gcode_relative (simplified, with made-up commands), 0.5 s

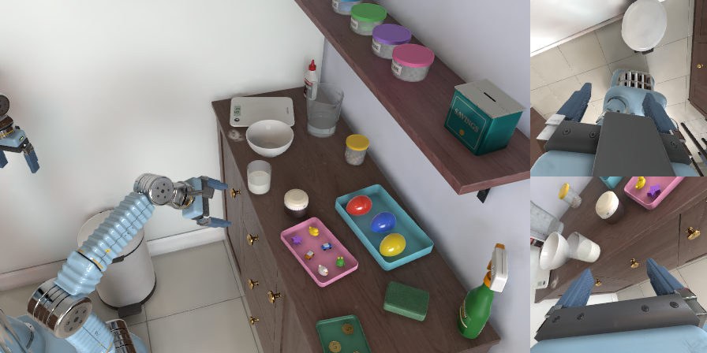R 370 -443 867, 51 -57 -64, -86 -29 -43, 94. L 425 202 838, 0 0 -100, 0 -100 0, 94. Camera -472 -723 1804, 71 14 -69, 20 -98 1

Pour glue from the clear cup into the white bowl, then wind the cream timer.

T1 G91 G1 X71.8 Y11.8 Z10.5 A-25.3 B11.0 C12.2 S94.0
